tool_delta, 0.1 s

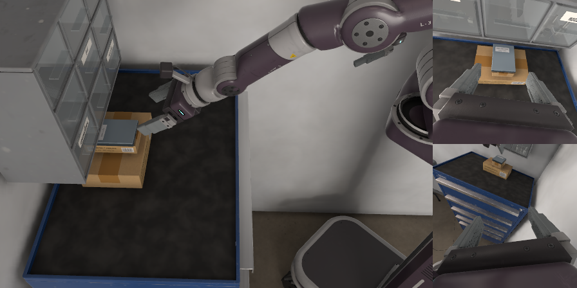R 344 607 823, -89 44 -16, -34 -40 85, 94. L -149 640 614, -79 59 13, 15 -1 99, 94. Camera 819, 0 78 63, 100 0 0

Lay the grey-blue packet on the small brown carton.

R500500500 L500499479500499500500
